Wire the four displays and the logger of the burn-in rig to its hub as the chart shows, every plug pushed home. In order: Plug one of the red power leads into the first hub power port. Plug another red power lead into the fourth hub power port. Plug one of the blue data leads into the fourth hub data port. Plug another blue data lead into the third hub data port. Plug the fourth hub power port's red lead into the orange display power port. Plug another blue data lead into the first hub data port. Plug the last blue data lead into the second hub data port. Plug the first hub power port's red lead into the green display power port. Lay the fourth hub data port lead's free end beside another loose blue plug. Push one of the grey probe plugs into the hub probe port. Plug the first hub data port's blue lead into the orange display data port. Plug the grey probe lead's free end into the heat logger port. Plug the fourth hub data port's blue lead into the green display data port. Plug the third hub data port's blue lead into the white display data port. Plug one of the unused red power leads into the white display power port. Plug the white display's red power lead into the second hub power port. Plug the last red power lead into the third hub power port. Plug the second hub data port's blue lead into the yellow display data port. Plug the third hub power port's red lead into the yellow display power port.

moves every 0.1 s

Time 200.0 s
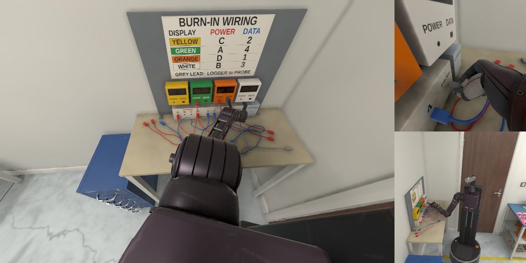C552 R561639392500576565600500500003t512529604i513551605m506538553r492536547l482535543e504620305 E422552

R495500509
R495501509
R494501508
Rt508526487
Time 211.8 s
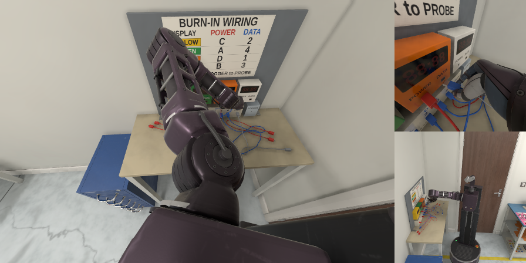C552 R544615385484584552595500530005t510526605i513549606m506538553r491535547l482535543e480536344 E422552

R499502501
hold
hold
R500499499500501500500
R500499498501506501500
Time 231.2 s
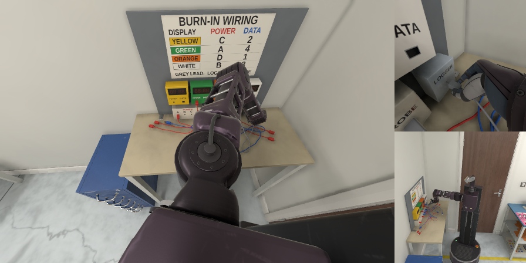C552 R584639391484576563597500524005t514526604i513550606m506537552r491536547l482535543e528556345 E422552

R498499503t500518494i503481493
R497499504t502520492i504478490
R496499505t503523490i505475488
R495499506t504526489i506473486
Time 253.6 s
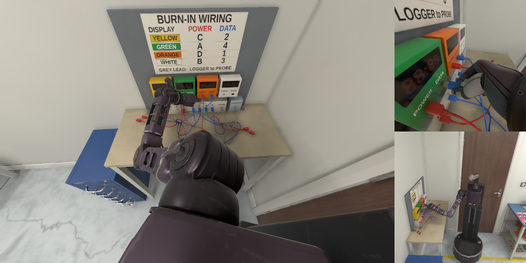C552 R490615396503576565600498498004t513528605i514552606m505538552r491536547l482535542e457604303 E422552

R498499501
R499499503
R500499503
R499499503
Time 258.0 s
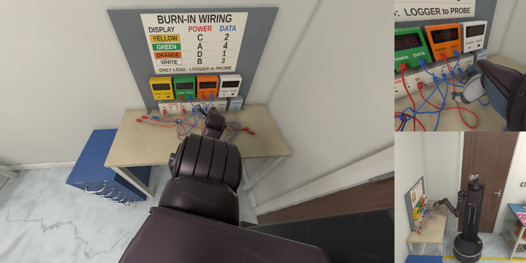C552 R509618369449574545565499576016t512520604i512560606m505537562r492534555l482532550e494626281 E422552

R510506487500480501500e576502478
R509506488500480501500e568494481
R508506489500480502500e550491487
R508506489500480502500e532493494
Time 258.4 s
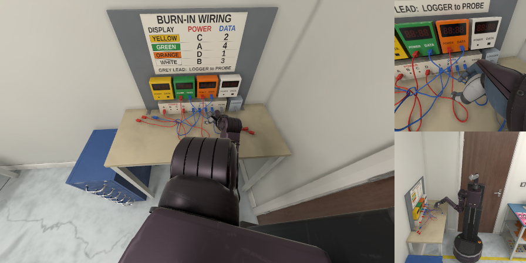C552 R513621364437573528540500592016t512520604i512560606m505537562r492534555l482532550e521625273 E422552

R508505490500480501500e518495501
R507504490500480501500e522493502
R506504490500480501500e536487498
R507505490500480501500e546481495
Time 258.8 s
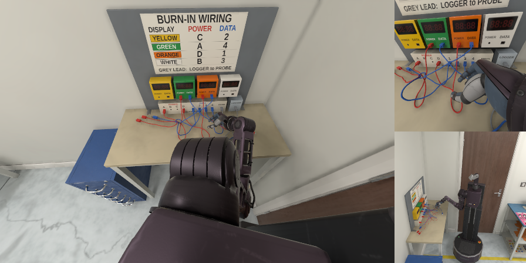C552 R516623359431572509512500599016t512520604i512560606m505537562r492534555l482532550e532622272 E422552

R507504491500480501500e546476497
R506504491500480501500e542474500
R506504491500480501500e538474504
R505504491500480500500e534474507
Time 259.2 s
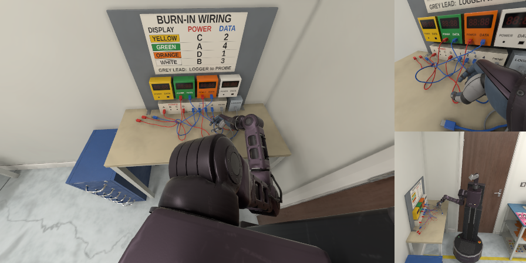C552 R519625355431571488483500599016t512520604i512560606m505537562r492534555l482532550e550612272 E422552

R505504491500480500500e531473511
R505504492500480501500e527474514
R505504492500481501500e523474516
R505505491499481500500e520475518
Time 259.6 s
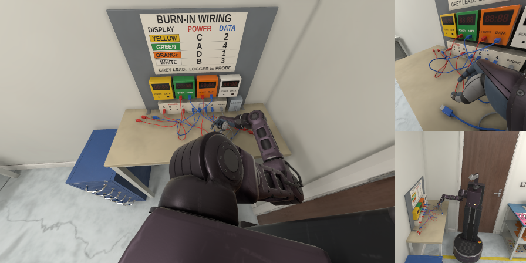C552 R521627351436571469456500590016t512520604i512560606m505537562r492534555l482532550e561601277 E422552

R504507491499480500500e516476521
R504510492500480500500e512479523
R503519493500483500500e507484522
R502527494500487500500e500494519
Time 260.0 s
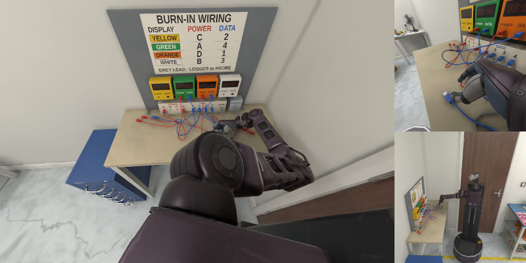C552 R524633347446570453434500575016t512520604i512560606m505537562r492534555l482532550e566592285 E422552

R501527496500493500500e497499514
R499522498e497500510
R499512499e499499505
R499504499500500499500
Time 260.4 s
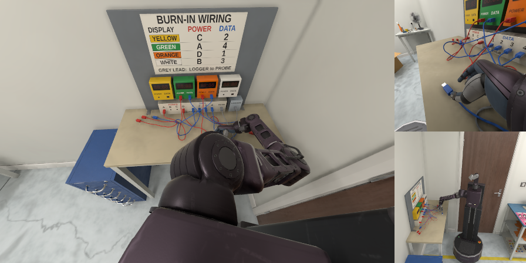C552 R524641347448570451431500572016t512520604i512560606m505537562r492534555l482532550e566592289 E422552

hold
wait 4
R498500500
hold
hold
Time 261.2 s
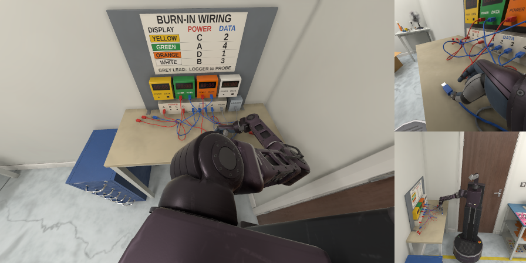C552 R524641347449570451431500572016t512520604i512560606m505537562r492534555l482532550e566592290 E422552

hold
R497501496500506500500
R496504493500511500500
R495506491500515500500
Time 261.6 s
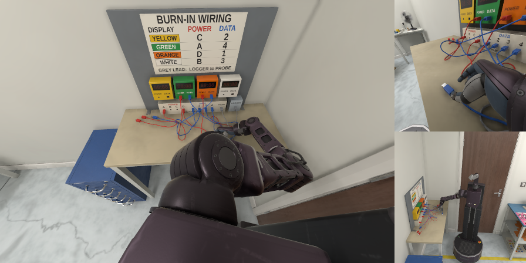C552 R523642345444570456439500579016t512520604i512560606m505537562r492534555l482532550e566593285 E422552

R495506490501517500500
R494507490501518499500
R494509490500516499500
R494510493500511500500
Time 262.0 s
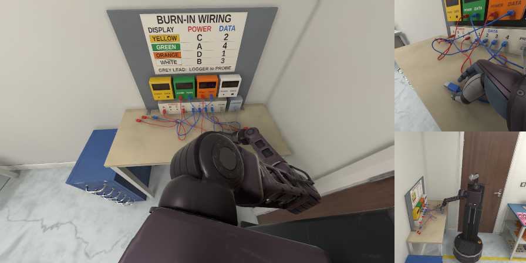C552 R520646342436571471459500591016t512520604i512560606m505537562r492534555l482532550e566595273 E422552

R495510496
R497507498
R498503499
hold
Rt500500501i500499500
Rt500504501i500494500
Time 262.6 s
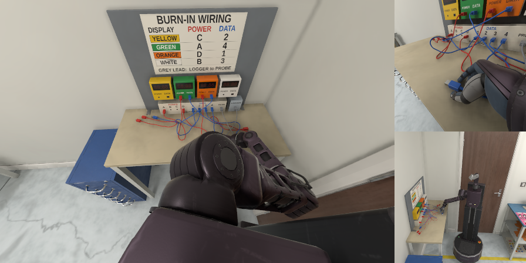C552 R520648342435571473461500592016t513520604i513559606m505537562r492534555l482532550e564597271 E422552

R499500499500500500500
Rt499506500i500493500
Rt499506499i500493499
Rt499506499i501493499
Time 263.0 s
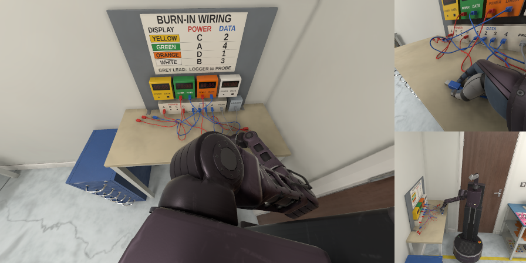C552 R520648342435571473461500592008t514525605i513553606m505537562r492534555l482532550e564597270 E422552

Rt499506500i501493500
Rt500505498i501494498
Rt500514495i502486494m500500498r500500498l500501499
Rt501521491i503479490m500500497l500500498
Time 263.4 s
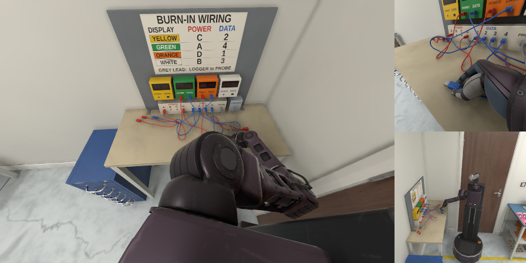C552 R520648342435571473461500592005t514526605i513550605m505537562r492534555l482533549e564597270 E422552

Rt501516494i503486494r500500497l501500498
Rt500510497i500491497m500500497l501500498
Ri498490496m500500497r500500498l501500498
Rr500500498l500500498
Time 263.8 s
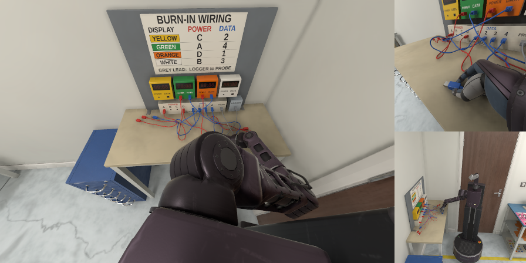C552 R520648342435571473461500592004t513527604i514551605m505537558r492534552l483533547e564597270 E422552

Rm500500497r500500498l500500498
R499498499
R499490499m500500498r500500498l500501498
R499480499m500500498r500500498
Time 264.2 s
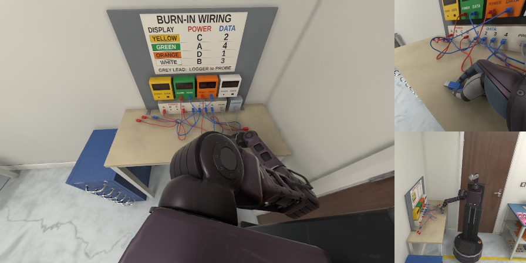C552 R520647342435571473461500592005t513526604i514550605m506537555r492534550l482533545e565596270 E422552

R499467500
R500458502500502500500e509487494
R503460510500508500500t501511497i501489496m500501499r500501499l500501499e501498493
R508469518500514500500t502513496i502486495e495507494
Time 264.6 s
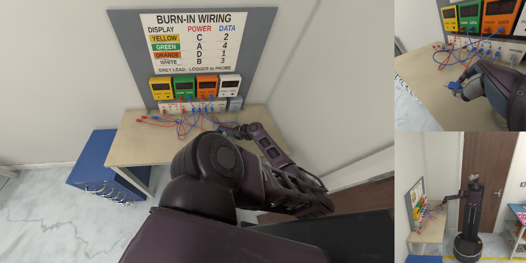C552 R520632344434571476466500594005t513526604i513550605m506537553r492534548l482534544e568592268 E422552

R510480524500518500500t502516495i502484494e493511498
R511488526500519500500t502518494i503482493r499501499e491513500
R511492525500520500500t502516495i503485494e490513502
R511493525501520500500t502517494i503482493
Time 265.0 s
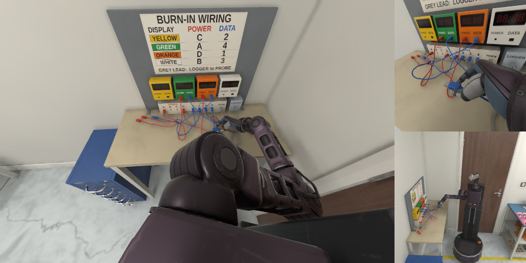C552 R525625355430571494492501600004t513527604i513550605m506538553r491535547l482535543e564597268 E422552

R511493524501520500500t503519493i504480492r500501500
R511492524501520500500t503522491i504478490
R510492522500520500500
R510493521500520500500
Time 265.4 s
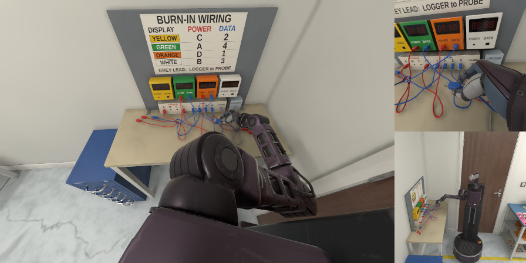C552 R530623366431571514520500598004t513527604i514550605m506538553r491536547l482535543e564598270 E422552

R510493521500520500500t502521492
R510493520500520500500
R510492519500520500500
R510492518501520499500
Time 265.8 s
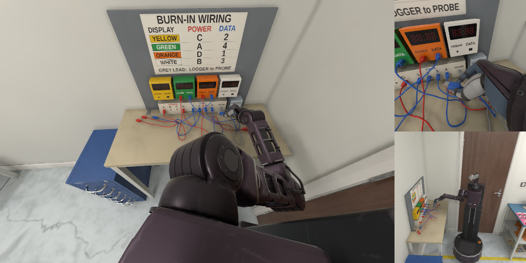C552 R536620375437571533547501588004t512527604i514550606m506538553r491536547l482535543e560602273 E422552

R510492517501520499500
R510493516500520500500
R510493515500520500500e485512518
R510493514500520500500e485511519
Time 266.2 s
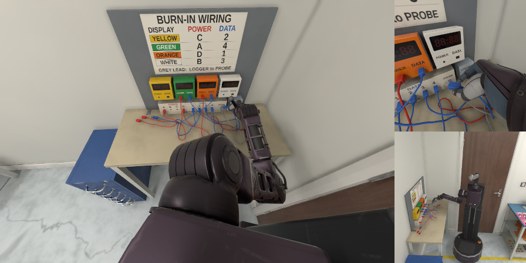C552 R541617383449571550570500571004t512527604i514550606m506538553r491536547l482535543e554608279 E422552

R509492514500520499500e483511521
R509492513500520499500t504521492e481510522
R509492512500520500500e482508523
R510493512500520500500e482506524
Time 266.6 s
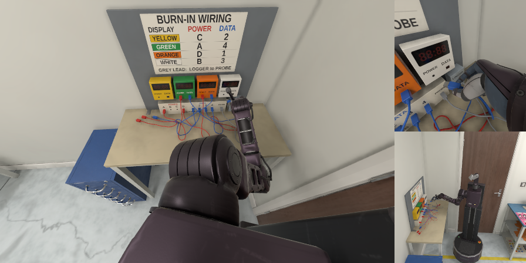C552 R546613389466570562588500548004t513527604i514550606m506538553r491536547l482535543e547612288 E422552

R510493512500520499500e483504525
R509493512500520499500e478504526
R507498513500518500500e477503526
R506503514500515500500
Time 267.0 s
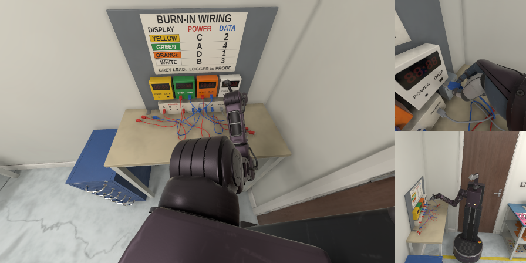C552 R551611394484570569598500522004t513527604i514550606m506538553r491536547l482535543e538613298 E422552

R503509513500509499500
R500512509t504518493i502482492
R499508504500501500500t504512496i501488495
Rt503509497i500490496
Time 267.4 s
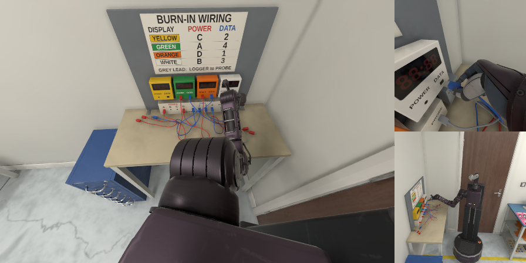C552 R552615399490571570599500514004t514527604i514550605m506538553r491536547l482535543e535614302 E422552

Ri501490497
Rt500510497
R499499500500499499500
R498499501498497497500
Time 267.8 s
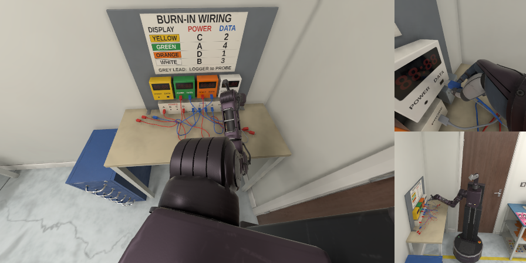C552 R552615399490571570599500514005t515527604i513551606m506538553r491536547l482535543e535614302 E422552

R498498503496495496500
R498498504497496497500
R498499505t499509497i502489496
R498499506
